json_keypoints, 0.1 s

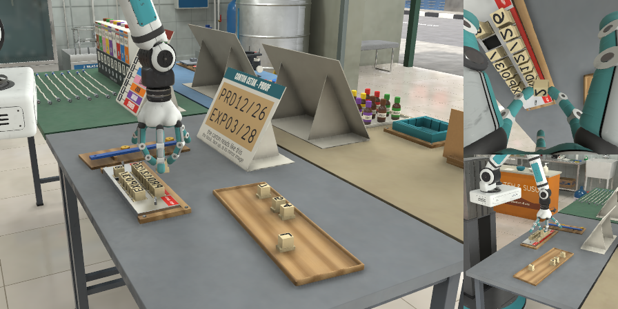R 441 117 98, 0 0 -100, 39 -92 0, 155, tips 0 -119 127, 112 -36 129, 13 16 148, -69 95 130, -20 -6 149. Base. Camera 197 -1053 530, 33 88 -34, 94 -34 0
{"arm": {"points": [441.1, 116.9, 218.1, 406.5, 197.6, 98.3, 475.0, 36.6, 97.8], "thumb": [0.0, -118.8, 126.9], "index": [111.8, -36.2, 129.2], "middle": [12.6, 16.3, 147.9], "ring": [-68.7, 94.8, 129.5], "little": [-20.0, -6.5, 148.7]}, "base": [0.0, 0.0, 0.000]}

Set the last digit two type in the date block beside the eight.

{"arm": {"points": [402.7, 159.2, 217.0, 355.5, 235.1, 98.8, 446.6, 86.8, 95.3], "thumb": [0.0, -118.7, 126.5], "index": [111.5, -36.4, 129.5], "middle": [11.3, 15.1, 147.1], "ring": [-68.2, 94.3, 130.3], "little": [-18.2, -5.5, 148.0]}}
